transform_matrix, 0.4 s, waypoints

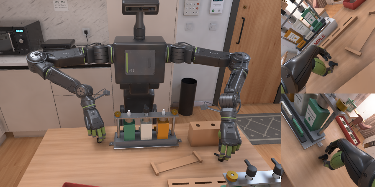R 397 -203 33, -1 -1 -100, 88 47 -1, 27, tips 15 25 124, 24 67 125, 7 68 126, -10 40 66, -22 40 59. L 533 329 39, 0 0 -100, -99 16 0, 27, tips 15 -25 124, 24 -67 126, 6 -68 125, -10 -40 66, -21 -39 60. Base. Camera 1160 -41 664, -88 4 -47, 4 100 0
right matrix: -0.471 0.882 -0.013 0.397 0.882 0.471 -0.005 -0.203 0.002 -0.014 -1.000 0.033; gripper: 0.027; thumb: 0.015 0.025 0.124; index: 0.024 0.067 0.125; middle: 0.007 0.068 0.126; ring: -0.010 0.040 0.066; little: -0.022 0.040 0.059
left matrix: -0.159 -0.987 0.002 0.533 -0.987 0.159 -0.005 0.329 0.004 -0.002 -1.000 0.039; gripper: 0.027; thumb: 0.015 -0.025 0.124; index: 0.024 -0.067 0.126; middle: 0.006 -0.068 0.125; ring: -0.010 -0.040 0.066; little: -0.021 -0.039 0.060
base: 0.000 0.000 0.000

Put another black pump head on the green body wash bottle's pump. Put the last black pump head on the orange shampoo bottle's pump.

right matrix: -0.474 0.880 -0.012 0.398 0.880 0.474 -0.004 -0.203 0.002 -0.013 -1.000 0.018; gripper: 0.016; thumb: 0.015 0.030 0.124; index: 0.023 0.062 0.125; middle: 0.007 0.061 0.126; ring: -0.010 0.040 0.065; little: -0.022 0.040 0.060
left matrix: -0.168 -0.986 0.001 0.533 -0.986 0.168 -0.005 0.330 0.005 -0.001 -1.000 0.022; gripper: 0.014; thumb: 0.015 -0.032 0.124; index: 0.024 -0.061 0.125; middle: 0.006 -0.061 0.125
